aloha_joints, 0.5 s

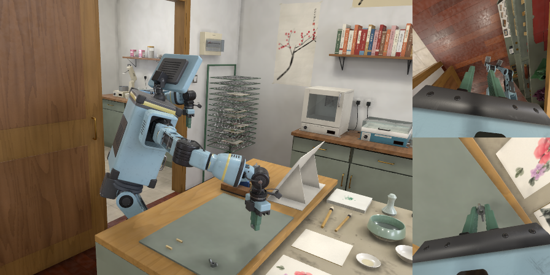R joints 95 90 -90 63 96 -78 -33, 325 -749 71, -1 0 -100, 10 -99 0, 17. L joints 123 71 -84 131 105 -101 62, 342 307 241, 0 0 -100, 1 -100 0, 30. Torso joints 462. Base. Camera -266 -1772 742, 32 91 -26, 94 -33 4
[2.141, 1.244, -1.473, 2.294, 1.839, -1.758, 1.087, 0.27, 1.660, 1.566, -1.568, 1.100, 1.683, -1.359, -0.581, 0.15, 0.462, 0.000, 0.000, 0.000]

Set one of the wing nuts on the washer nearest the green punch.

[2.140, 1.245, -1.474, 2.294, 1.838, -1.758, 1.086, 0.27, 1.669, 1.576, -1.542, 1.201, 1.649, -1.384, -0.485, 0.09, 0.462, 0.000, 0.000, 0.000]
